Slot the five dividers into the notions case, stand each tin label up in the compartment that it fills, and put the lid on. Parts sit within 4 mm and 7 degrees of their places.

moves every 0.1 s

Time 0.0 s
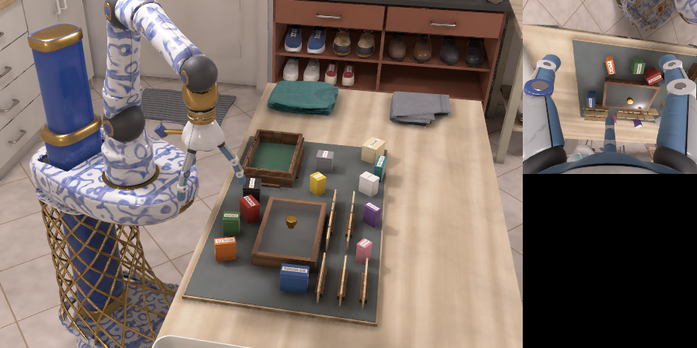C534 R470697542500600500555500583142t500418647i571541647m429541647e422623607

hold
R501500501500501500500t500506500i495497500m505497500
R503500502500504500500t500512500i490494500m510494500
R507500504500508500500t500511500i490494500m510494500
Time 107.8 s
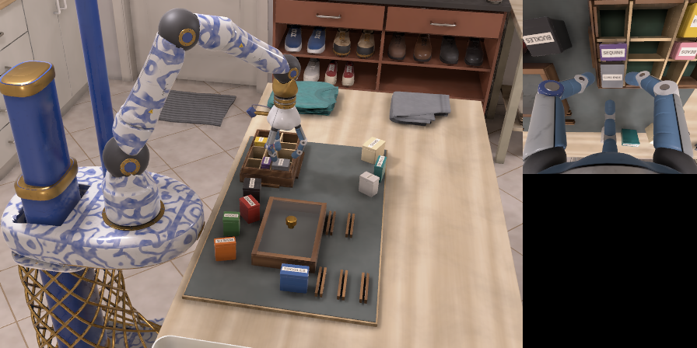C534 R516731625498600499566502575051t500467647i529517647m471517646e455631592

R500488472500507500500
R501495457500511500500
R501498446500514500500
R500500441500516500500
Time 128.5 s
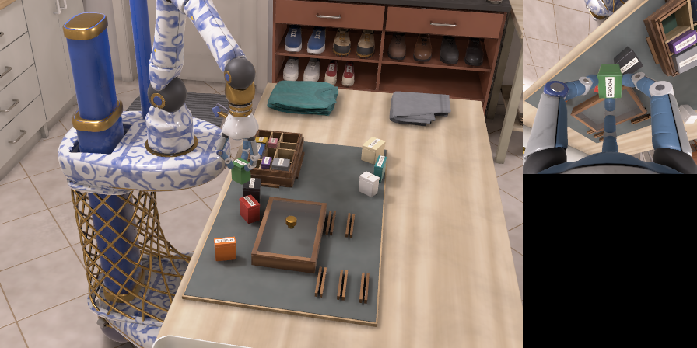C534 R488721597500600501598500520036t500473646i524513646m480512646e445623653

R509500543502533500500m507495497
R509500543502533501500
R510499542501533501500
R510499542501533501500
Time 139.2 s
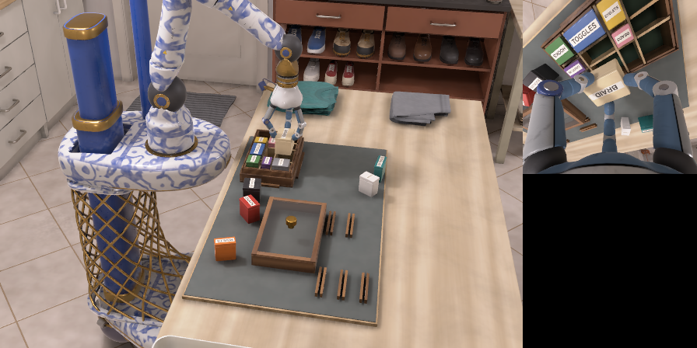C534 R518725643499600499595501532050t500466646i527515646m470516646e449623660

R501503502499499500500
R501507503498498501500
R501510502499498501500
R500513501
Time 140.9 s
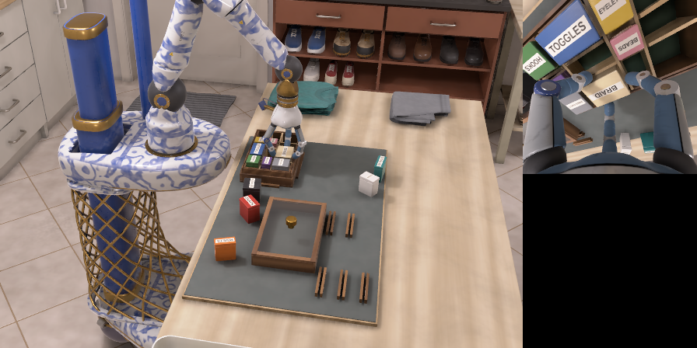C534 R518741644498600497594502534056t500463646i530517646m468518646e459625658

Ri503502500
Rm500501500
hold
R500499500
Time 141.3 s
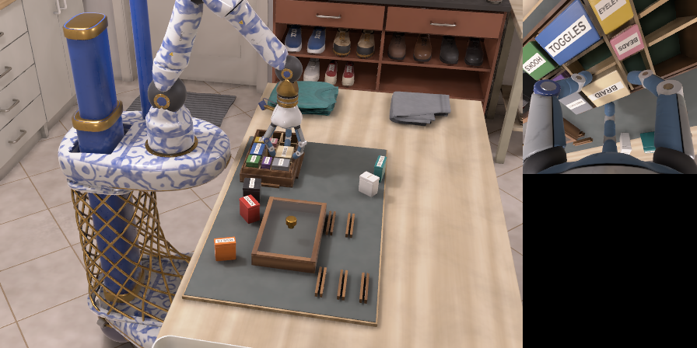C534 R518741644498600497594502534059t500462646i532519646m468519646e459625658

R500493500
R500486499
R498477497500499500500
R496472492500497500500t500503500i498499500m502499500
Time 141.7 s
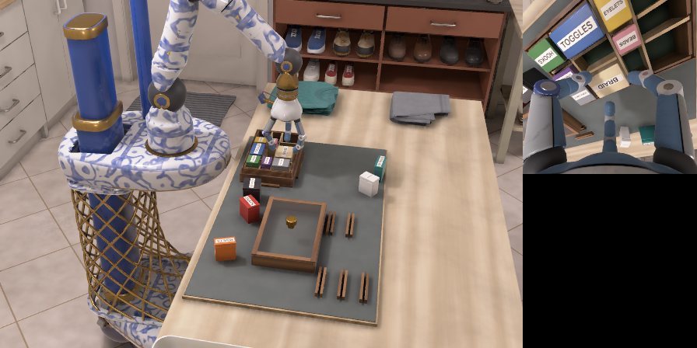C534 R518734643499600497594502535059t500462646i532519646m468519646e455624659

R492478481500494500500t500502500
R487489469500490501500t500505499i494496499m506496499
R482496455501486501500t500503500i497499500m502499500
R477499445501482500500t500504499i496498499m504498499
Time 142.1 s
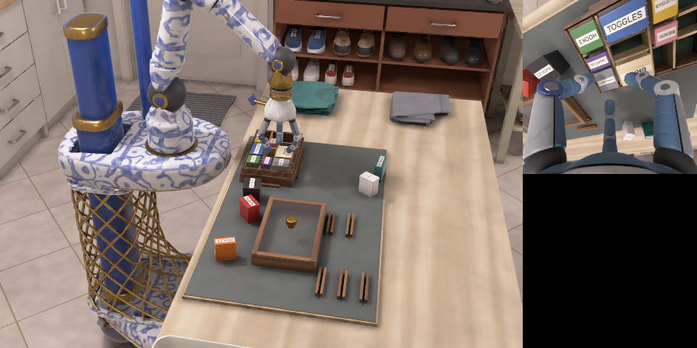C534 R512729628499600498587502550050t500467646i528516646m472516646e450623657

R474500439501480500500t500500501i500500501m499500501
R473500438500479500500
R473500436500479500500
R473500438500480500500
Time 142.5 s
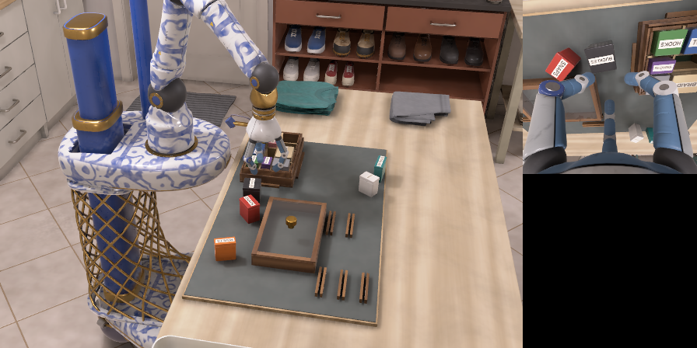C534 R501729602500600500568500573051t500467647i528516647m471516647e451624651

R476501444500482500500
R480502453499484500500
R487508468499489500500
R492514481499494500500
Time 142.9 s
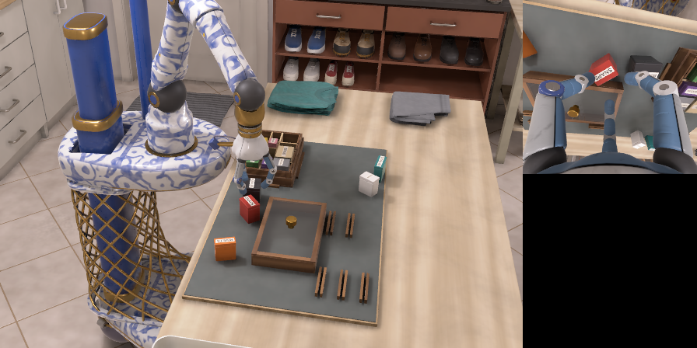C534 R494730586500600501553499585051t500467647i528516647m471516647e454626643

R496516491499497500500
R499512497
R500506500
R500502501
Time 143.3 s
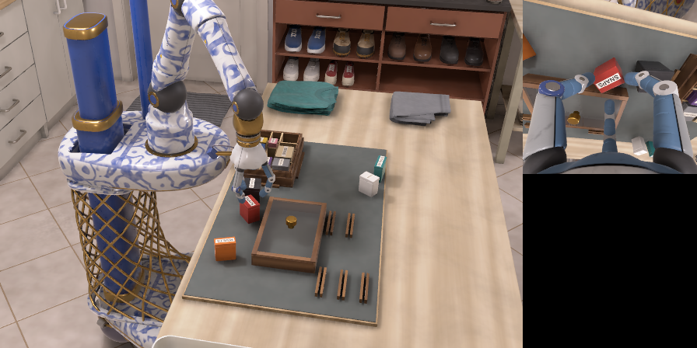C534 R493736584500600500551500586051t500467647i528516647m471516647e456628640

hold
hold
hold
R500503500
R500506500500500501500
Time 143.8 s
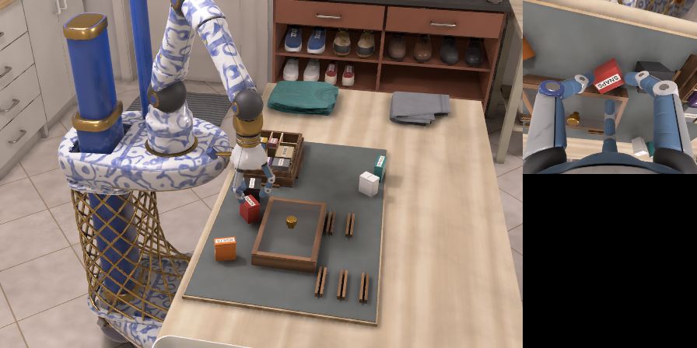C534 R493736584500600500551500586051t500467647i528516647m471516647e456628640

R500509500
R500511500
R500510500
R500508500t500504500i497498500m503499500
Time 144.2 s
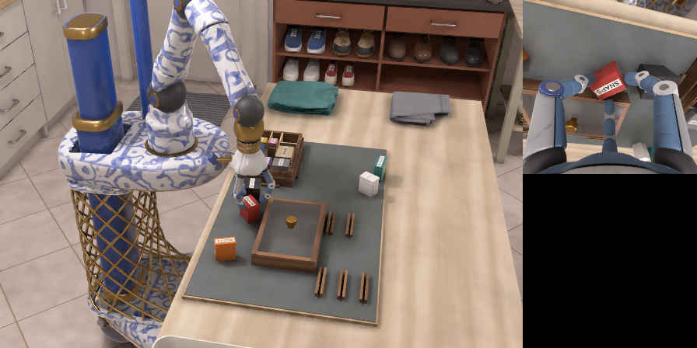C534 R493741584499600500551500586050t500467647i528516647m471516647e458629638

R500506501t500506500i495497500m505498500
Rt500506500m505498500
R500501500t500506500i495497500m505497500
Rt500501500i495497500m502499500
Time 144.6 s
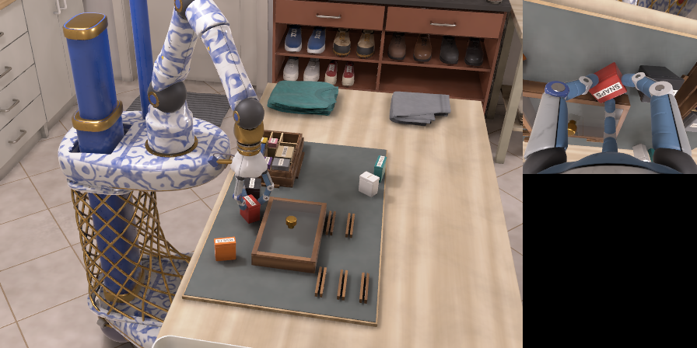C534 R493742584499600500551500586040t500472647i524514647m475515647e459629638

Rt500504498i496498498m504497498
Rt500507497i492496496m508495496
Rt500510496i489494495m512493495
Ri490494496
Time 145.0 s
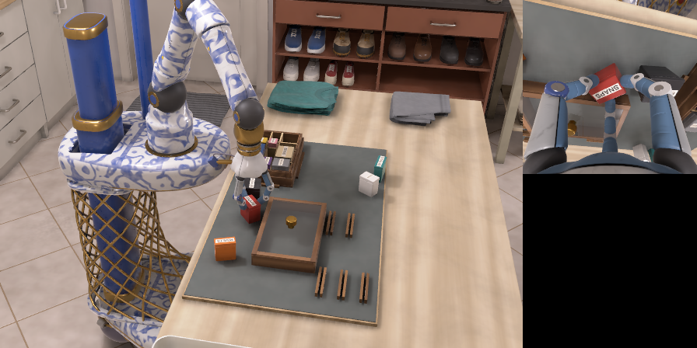C534 R493742584499600500551500586037t500473646i522513646m476515646e459630638

Rt500510497m511492496
hold
hold
R500494500t500510496m511491495
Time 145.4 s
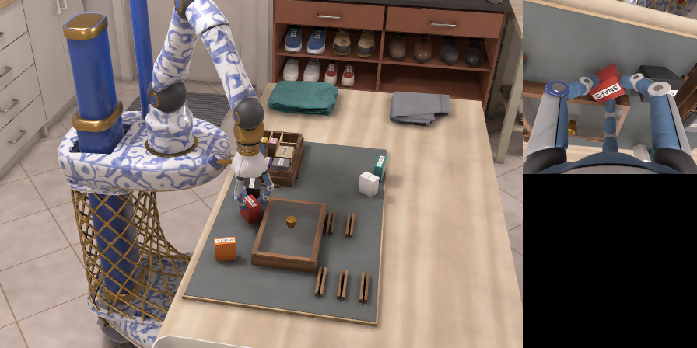C534 R493742584499600500551500586036t500474647i521512646m477515646e459629638

R500485500
R500472501
R500462504i491494496m511490495
R501461512500502500500
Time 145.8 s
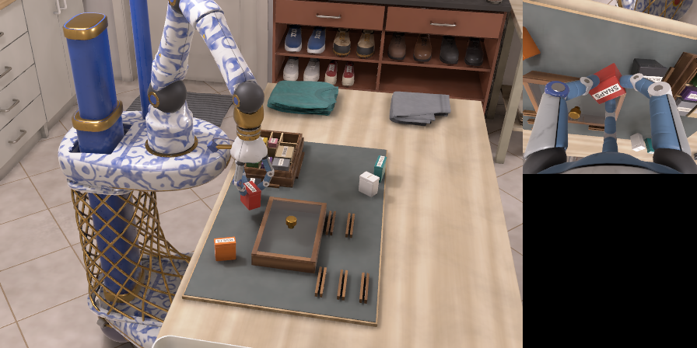C534 R493729585500600499551501586036t500474646i521512646m477514646e454627642

R503466523500505500500
R505477538500509500500
R506488550500512500500
R507496558500513500500
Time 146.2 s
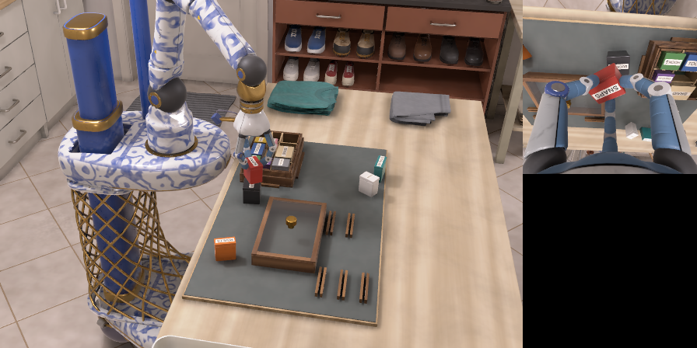C534 R495721602500600498563501578036t500474646i521512646m476514646e445623653

R508499562501514500500
R508500564501514500500
R508500565500515500500
R508500566500515500500
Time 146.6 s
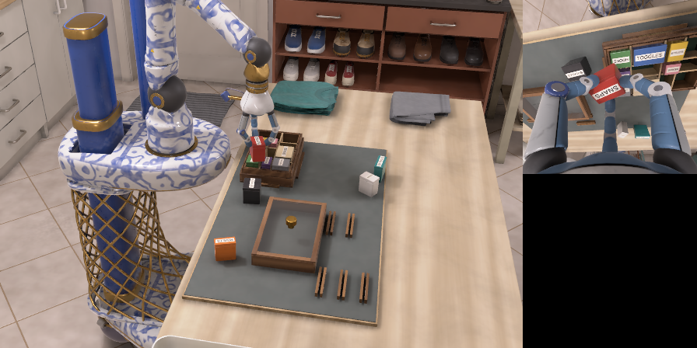C534 R498721629500600497578502563036t500474646i521512646m476514646e435621662

R508500566501515500500m511489494
R508500566501515500500
R508500564501514499500
R508500562501513499500
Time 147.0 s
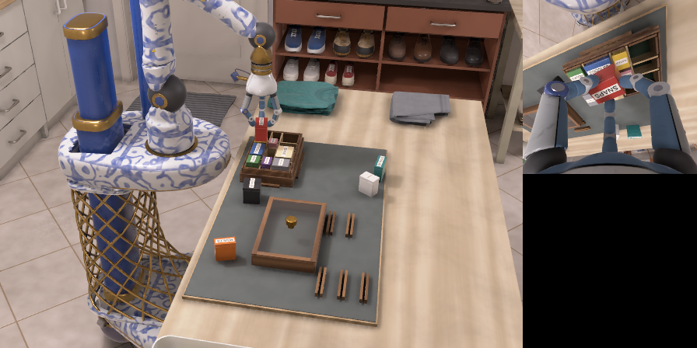C534 R501721656500600496589502546036t500473646i521512646m476513646e430621666

R507501555501512500500
R505505542502510500500
R504509530502507500500
R502510516i492495497m510490495
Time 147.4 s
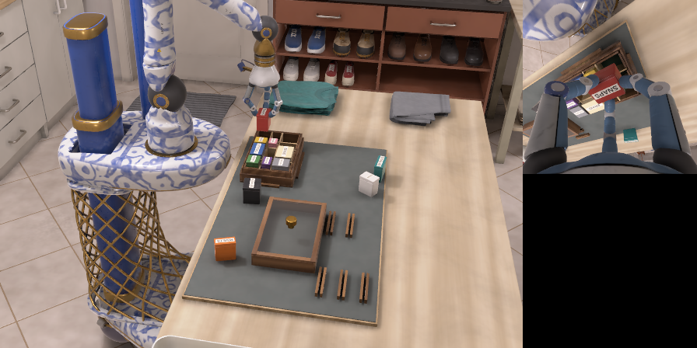C534 R503723672499600497594502534036t500473646i521512646m476513646e432621666

R501510507501501500500
hold
R500502500
hold
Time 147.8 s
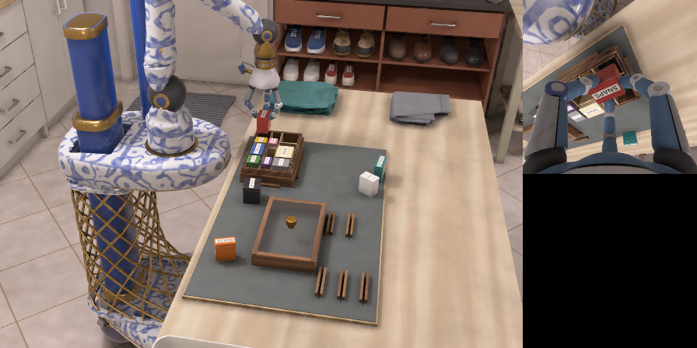C534 R503726672499600497594502533036t500473646i521512646m476513646e434621666

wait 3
Ri493495497m511489495
hold
hold
R500503501
R500506501499499500500
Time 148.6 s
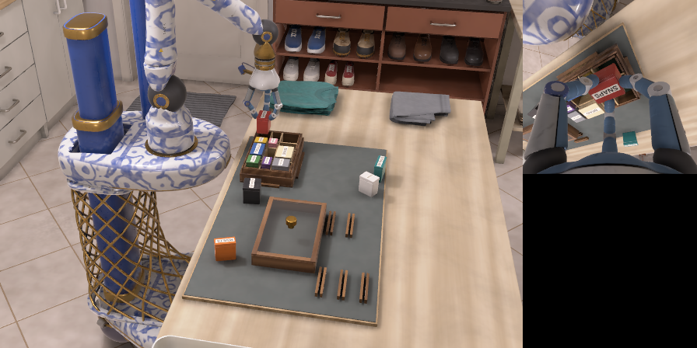C534 R503726673499600497594502534036t500473646i521512646m476513646e434621666

R500509501
R500512501i494495497
R500517500
R500520500t499509497i497497499m509491496
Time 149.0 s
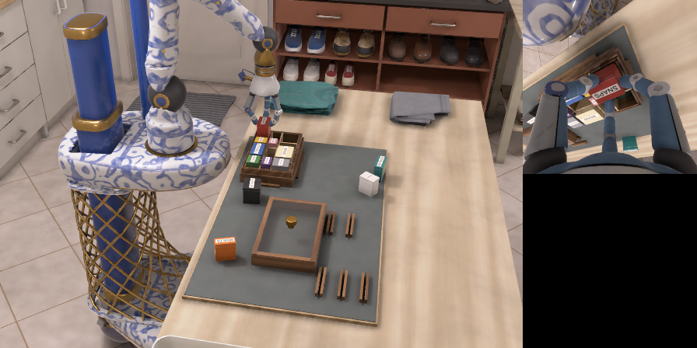C534 R503733673499600497594502534036t500473646i521512646m476513646e438621665

R500520500t499508497i498497499m508492496
R499518500t499510496i496497498m510491495
R500514500t499512496i494496498m511490495
R500511500t500509497i495496498m508492496
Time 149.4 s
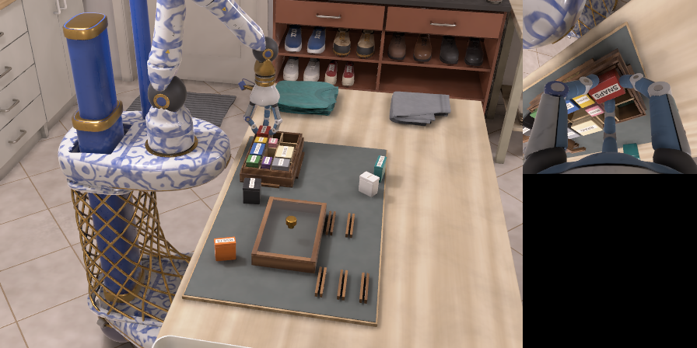C534 R503740673499600497594502534037t500473646i521512646m476514646e444622664

R500507500t500503499i498499499m503497499
Rt500499500i501500500m499500500
Rt500498500i502501500m499500500
R500500500t500498500i502501500m498501500
Rt500498500i502501500
hold
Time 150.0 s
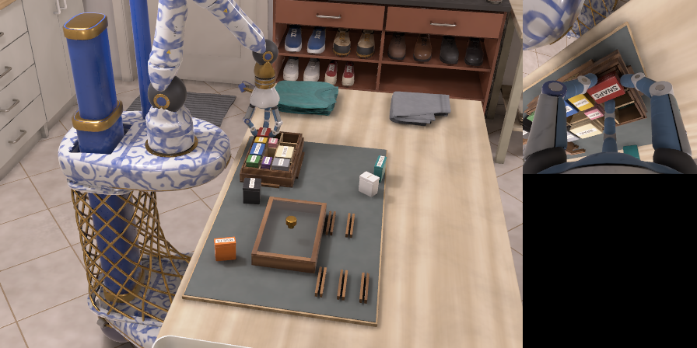C534 R503741673499600497594502534042t500470647i523513646m474515646e446622664

Ri502501500
R500500500i502502500
hold
Ri502501501
R500499500
R500494500i502501501
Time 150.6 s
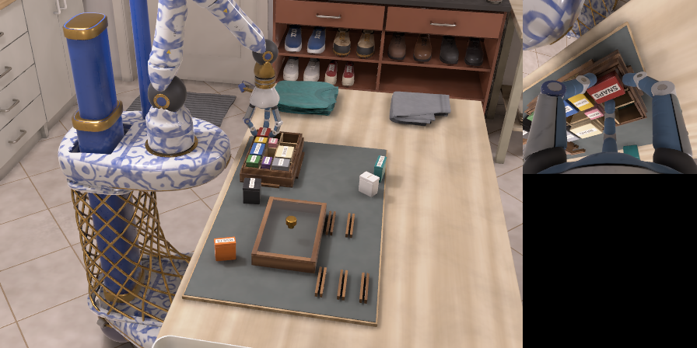C534 R503741673499600497594502534045t500469647i526515647m474515646e446622664

R500487500
R499478498
R499473494t500497500i502501500m498501500
R499477483500499500500t500492500i507504500m493504500
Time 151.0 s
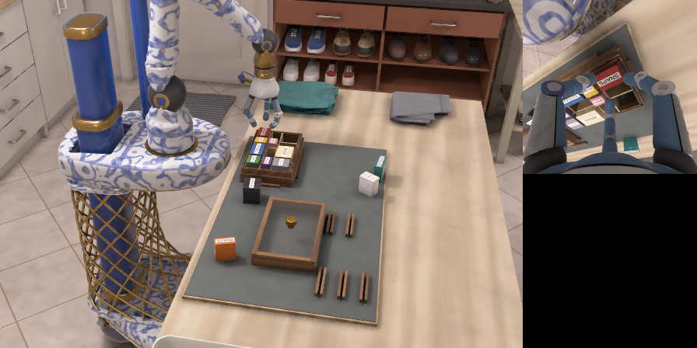C534 R502731671500600497594501535048t500468647i528516647m473516646e438621665

R497487472t500492500i507504500m493504500
R495495458500498501500
R494499448500498500500m497502500
R493500441500498500500
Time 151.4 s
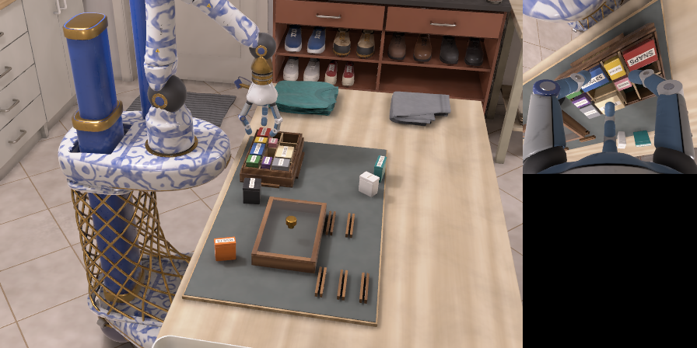C534 R501729652500600498593501537062t500461647i534519647m466519647e435621665

R492500438500497500500
R492500437500497500500
R492500436500498500500
R492500437500498500500
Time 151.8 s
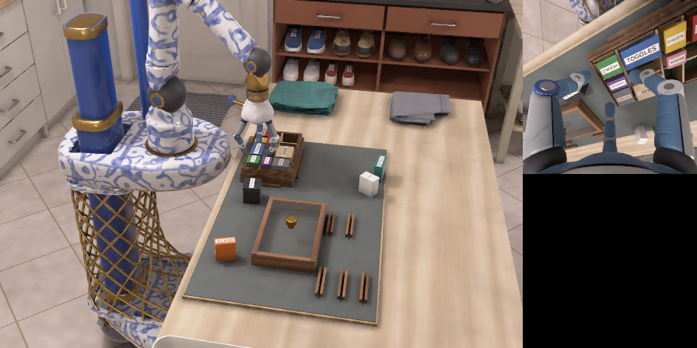C534 R498729626500600500591500541063t500461647i534519647m466520647e438621660

R492501438499497500500
R493502447
R494503458499498501500
R496508471
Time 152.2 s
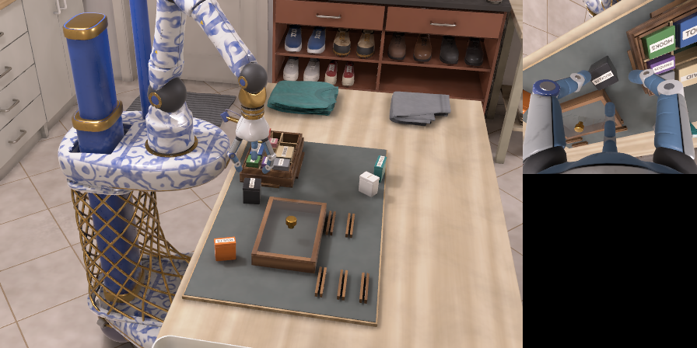C534 R495730608500600500590500543063t500461647i534519647m466520647e445623653

R498514482
R500515492
R500512498
hold
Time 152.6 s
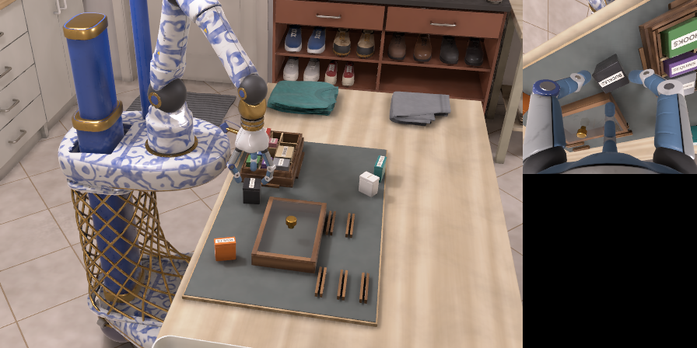C534 R495736603499600500590501544063t500461647i534519647m466520647e450624649

hold
R500500500
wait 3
R500502500
R500505499
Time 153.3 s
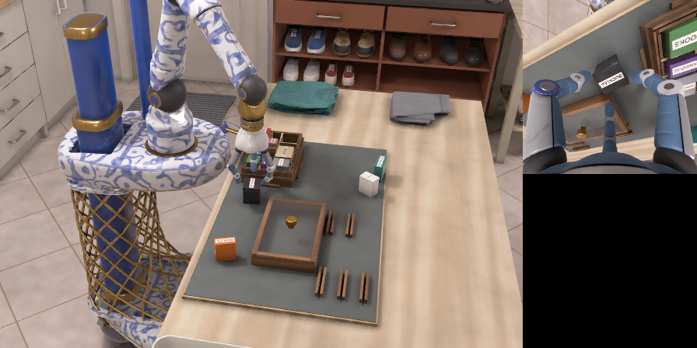C534 R495736603499600500590501544063t500461647i534519647m466520647e450624649

R500509499
R500511500
R500511500
R501508500500500499500t500503500i497499500m502499500
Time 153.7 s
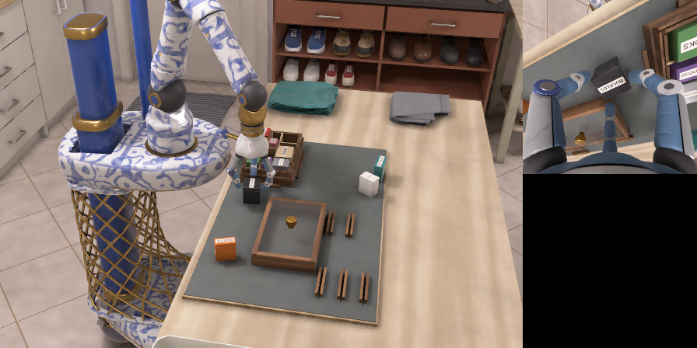C534 R495740603499600500590501544063t500461647i534519647m466520647e453625647

R500506500t500505500i495498500m504498500
Rt500505500i495497500
R500502500t500505500i495497500m504497500
Rt500505500i499499500m504497500
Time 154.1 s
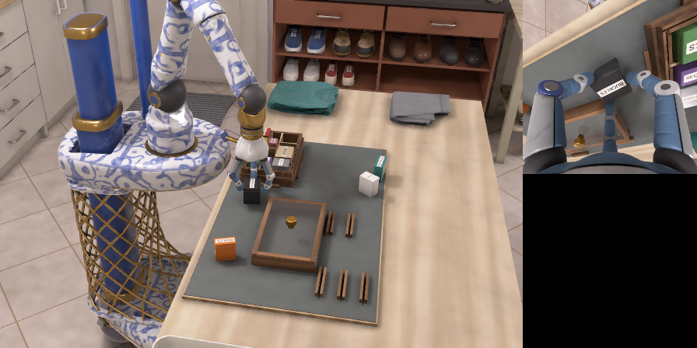C534 R495742603500600500590500544054t500466647i530517647m469518647e453625647

Rt500502499i497498499m503498499
Rt500506498i492495497m507496498
Rt500510497i487493496m512493496
Rt500511497i487493496m512492496
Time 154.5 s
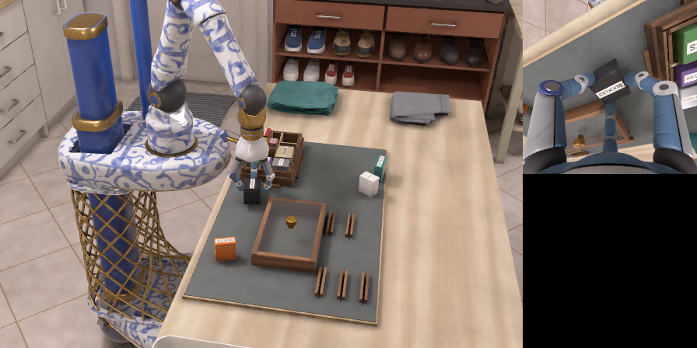C534 R495742603500600500590500544049t500467647i527516646m471518646e453625647

Ri490494497
hold
hold
R500493500m511491496
R500484501
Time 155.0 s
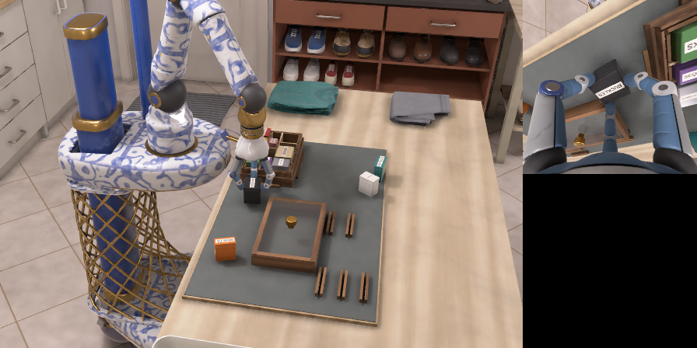C534 R495740603500600500590500544049t500467647i526516646m471518646e453625647

R502471504
R505461510
R510459521500501500500
R515465534500502500500
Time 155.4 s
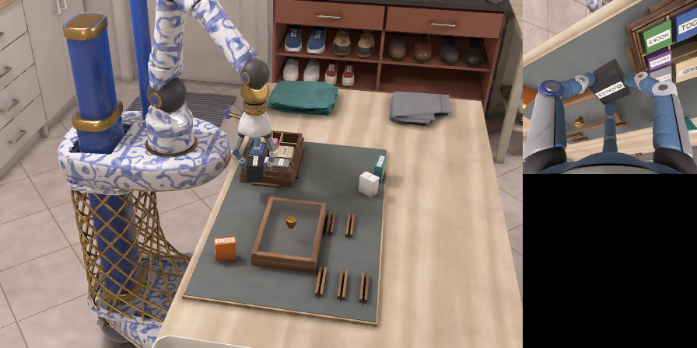C534 R497725609500600499590500543049t500467647i526516646m471518646e445623654

R521478546500503500500
R524489555500504500500i492494497m510490496
R526496560500504501500
R527499561500503500500
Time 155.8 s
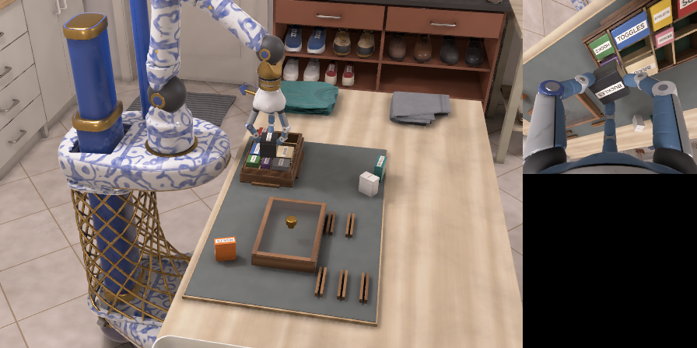C534 R507721632499600498592502538049t500467647i526516646m471517646e440622660

R528500562500503500500
R527501562501504500500
R525501558501504499500
R523501553501503499500
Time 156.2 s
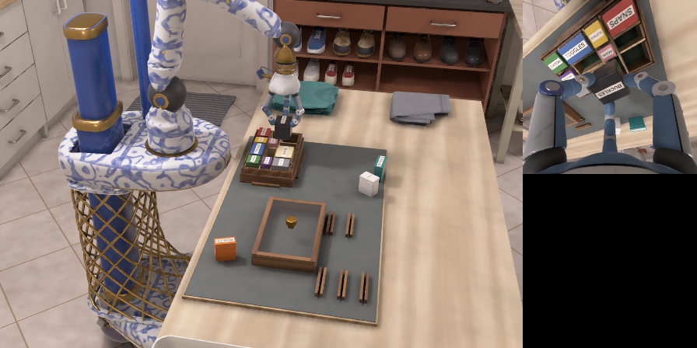C534 R518721657500600497594501533049t500467647i526516646m471517646e445622662

R518504541500502500500
R512509528501502500500
R507511515
R503510506
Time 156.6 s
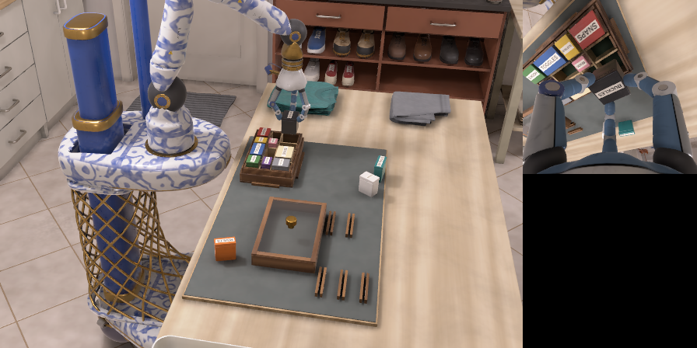C534 R522724667499600497595502531049t500467647i526516646m471517646e451623663

R501506502
Ri493494498m510490496
hold
R500500500
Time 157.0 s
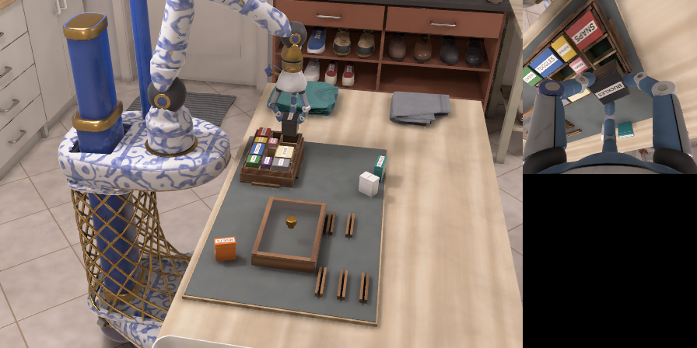C534 R522725667500600498595501531049t500467647i526515646m470517646e452623662

hold
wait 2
R500503500500499500500
R500506500i494494498m511489496
R499509500500499500500
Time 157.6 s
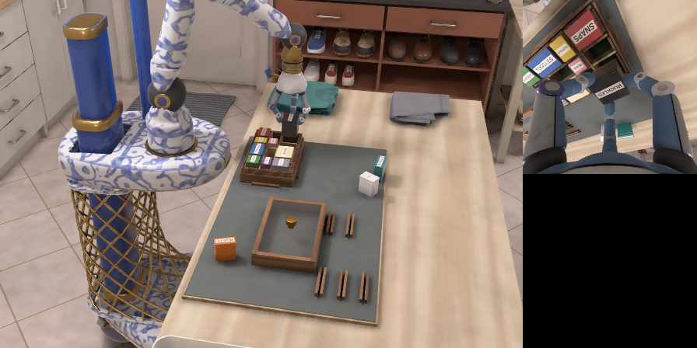C534 R522726667500600498595501532049t500467647i526515646m470517646e453624662

R499512500
R500517500
R500520500
R500520500
